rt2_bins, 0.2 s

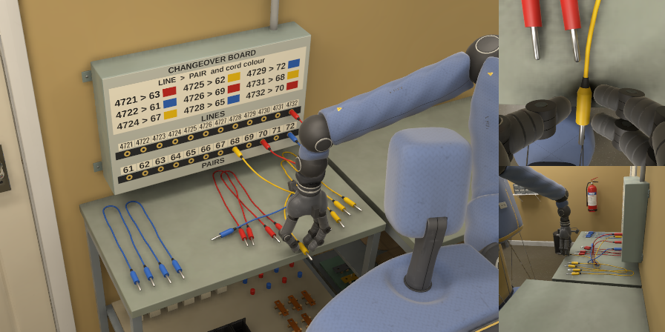R 642 -204 27, -2 2 -100, -6 -100 -2, 20, tips 0 -22 176, 15 21 179, -15 21 178. Base. Camera -484 616 1312, 69 -40 -60, -48 -88 3

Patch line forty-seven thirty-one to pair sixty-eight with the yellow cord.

0 127 129 122 128 128 128 221 128 128 128 128 128 128 128 128 128 128 128 128
